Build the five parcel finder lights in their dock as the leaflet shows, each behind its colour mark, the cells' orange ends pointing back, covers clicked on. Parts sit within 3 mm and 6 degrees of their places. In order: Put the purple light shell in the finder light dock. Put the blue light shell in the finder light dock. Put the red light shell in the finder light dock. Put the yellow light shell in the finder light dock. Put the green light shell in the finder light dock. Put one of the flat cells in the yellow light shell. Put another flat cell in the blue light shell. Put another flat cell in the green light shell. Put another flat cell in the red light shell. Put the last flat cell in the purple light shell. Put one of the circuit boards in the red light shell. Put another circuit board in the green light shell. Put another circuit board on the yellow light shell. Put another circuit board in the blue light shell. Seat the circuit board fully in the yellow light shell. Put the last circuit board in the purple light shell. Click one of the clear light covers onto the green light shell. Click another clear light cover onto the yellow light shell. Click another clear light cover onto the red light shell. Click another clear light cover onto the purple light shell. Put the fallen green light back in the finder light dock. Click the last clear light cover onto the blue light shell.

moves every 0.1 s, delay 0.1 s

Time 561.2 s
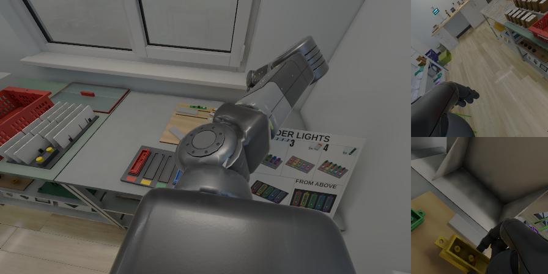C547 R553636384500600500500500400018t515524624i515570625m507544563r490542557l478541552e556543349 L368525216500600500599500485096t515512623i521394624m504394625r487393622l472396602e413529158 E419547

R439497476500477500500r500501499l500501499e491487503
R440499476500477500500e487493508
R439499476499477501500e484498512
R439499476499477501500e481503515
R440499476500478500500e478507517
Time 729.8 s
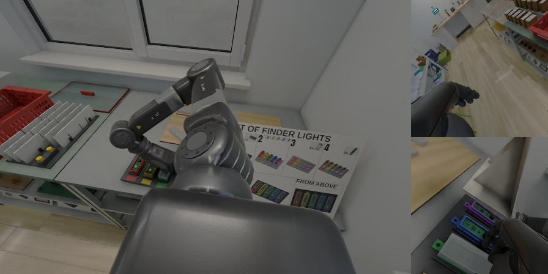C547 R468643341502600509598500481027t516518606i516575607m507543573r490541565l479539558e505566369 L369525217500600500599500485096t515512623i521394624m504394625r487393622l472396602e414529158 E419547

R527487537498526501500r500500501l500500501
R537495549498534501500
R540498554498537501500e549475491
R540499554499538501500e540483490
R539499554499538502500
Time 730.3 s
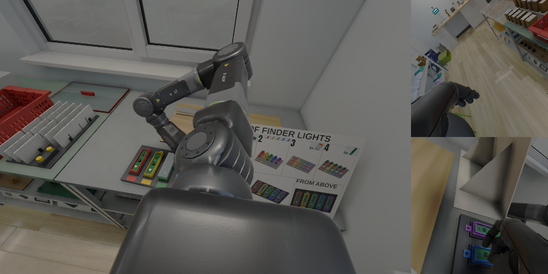C548 R483638362505600504576499435027t516518606i516575607m507543574r490540566l478539560e527553366 L369525217500600500599500485096t515512623i521394624m504394625r487393622l472396602e413529158 E419547

R540498554499538502500
R540499554499538502500
R540500554500538502500
R538503552500536502500e498507501
R534510546501532502500e489515506
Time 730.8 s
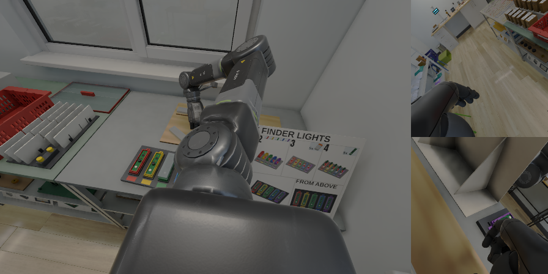C547 R504639390502600499518499402027t516518606i516576607m507543574r490540566l478539560e533551364 L368525217500600500599500485096t515512623i521394624m504394625r487393622l472396602e413529158 E419547

R528517538501527502500
R517521524501517501500
R507520511501507500500
R501512503
R500504500
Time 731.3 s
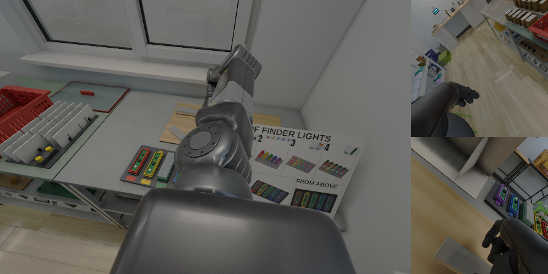C548 R514647404500600499484499401027t516518606i516576607m507543574r490540566l478539560e523558367 L369525216500600500599500485096t515512623i521394624m504394625r487393622l472396602e413529157 E419547

R500500499501500500500
hold
hold
R499502498
R499505497501500499500
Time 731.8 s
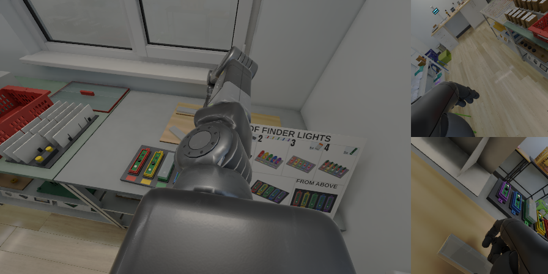C548 R514648404500600500484500401027t516518606i516575607m507543574r490540566l478539560e523559367 L369525216500600500599500485096t515512623i521394624m504394625r487393622l472396602e413529158 E419547

R499506498
R500504499
R500503499
hold
R500500498
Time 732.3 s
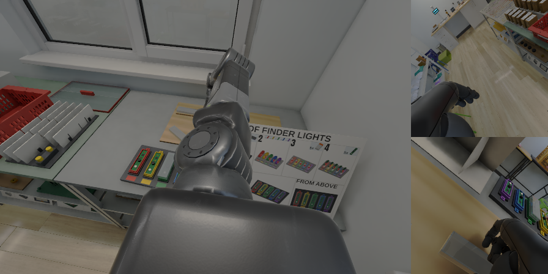C548 R514651404501600500484501401027t516518606i516576607m507543574r490540566l478539560e521560367 L369525216500600500599500485096t515512623i521394624m504394625r487393622l472396602e413529157 E419547

hold
Rt501504500i501495500
hold
Ri500495500
Rt500502500i500495500
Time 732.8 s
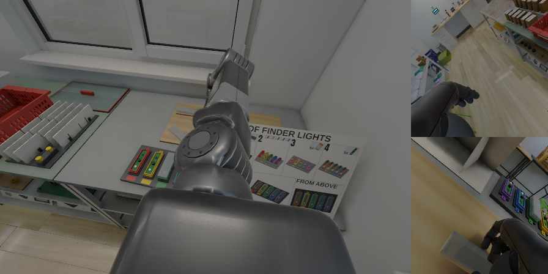C548 R514651404501600501484501401021t517522606i517571607m507543574r490540566l478539560e521560367 L369525216500600500599500485096t515512623i521394624m504394625r487393622l472396602e413529157 E419547

Rt500502500
Rt499498500i500500501
Rt499501500i500498499m500500499r500500499l501500499
Rt500502499i501497498m500500498r500500497l501501498
Rt500504499i501495498m500500497l501500497
Rm500500497r500500497
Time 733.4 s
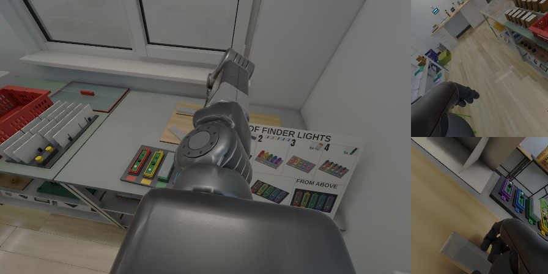C548 R514651404500600501484501401019t517522606i517569607m507543572r490540564l479540558e521559367 L369525216500600500599500485096t515512623i521394624m504394625r487393622l472396602e413529158 E419547

Rt500504499i500494499m500500497r500500497l500500498
Ri501493498m500500497l500501498
Rt500505498m500500497r500501498
R499497499i501492497m500500497r500501498l500501498
R499486499t500506498r500501498l500501498
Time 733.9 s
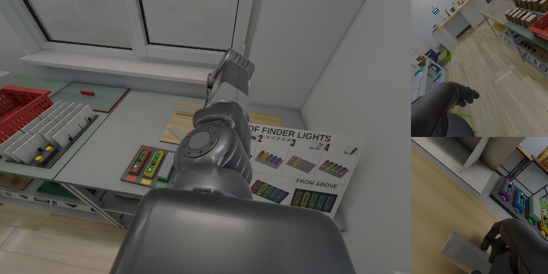C548 R514651404501600501484501401019t517523607i517569608m507543567r490541560l479540555e522559367 L369525216500600500599500485096t515512623i521394624m504394625r487393622l472396602e413529158 E419547

R498474496500499500500t500507498i501491497m500501498r500501497l500501498
R489468486499492500500
R476468475499483499500t501508497i502490496m500501498r500501498l500501498
R463478465500475498500
R457489459501471498500m500501498r500501498
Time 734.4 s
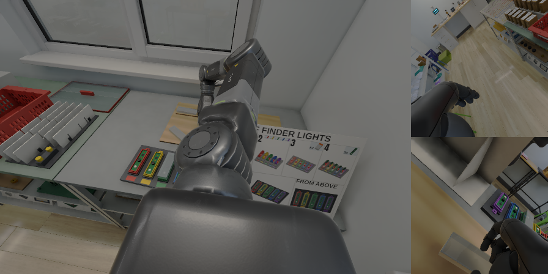C548 R505638395502600500506500400019t517522607i517569608m507544564r490542557l478542552e532551364 L369525216500600500599500485096t515512623i521394624m504394625r487393622l472396602e413529158 E419547

R454496455500469498500
R453498454500468498500
R453499454500468498500
R453499454501467498500
R454499454501468498500
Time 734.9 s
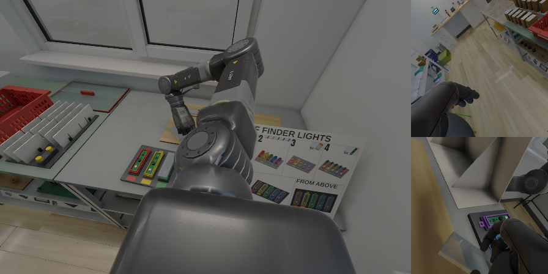C548 R482637373504600504559500419020t518523607i517569608m507545563r490543556l478542551e525554366 L369525216500600500599500485096t515512623i521394624m504394625r487393622l472396602e413529158 E419547

R454499453501468499500
R454499454501468499500
R456499456501469499500
R459499459501472499500e449522499
R466501465501476499500
